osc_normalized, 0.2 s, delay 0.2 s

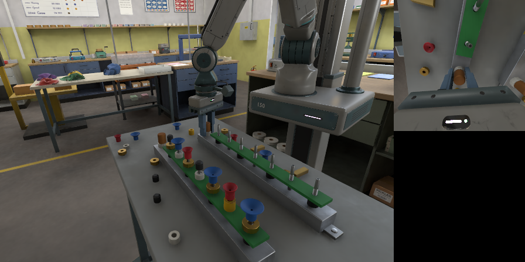R 452 -75 45, 0 0 -100, 99 11 0, 27. Base. Camera 887 411 326, -58 -71 -40, -77 64 -4

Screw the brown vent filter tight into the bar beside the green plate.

[-0.004, 0.000, -0.004, -0.006, -0.004, -0.706, 0.61, 0.000, 0.000, 0.000]
